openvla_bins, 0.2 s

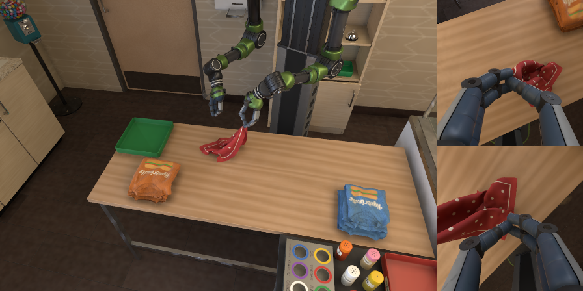R -16 -166 1528, -10 83 55, -51 -51 69, 0, tips 0 -5 143, 12 4 146, -12 5 146. L 127 -98 1354, -26 88 39, -77 -43 47, 0, tips 0 1 139, 12 -4 145, -12 0 143. Base. Camera 1190, -6 -68 -73

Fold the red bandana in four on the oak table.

125 127 130 128 128 128 0 128 128 128 128 128 128 128 127 128 125 128 128 128 128 128 0 128 128 128 128 128 128 128 128 128 127 131 128
